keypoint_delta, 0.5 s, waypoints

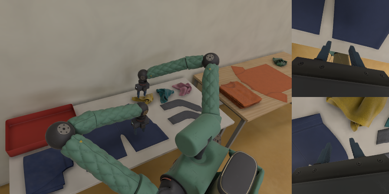R 53 1041 1247, 0 100 0, 86 0 51, 50. L 44 1027 845, 1 100 -2, 87 1 49, 50. Base. Camera 1990, 6 65 76, 100 -9 0

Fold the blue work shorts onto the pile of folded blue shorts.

R451531503496500501498501498 L607546543499499504498500505 B500500500
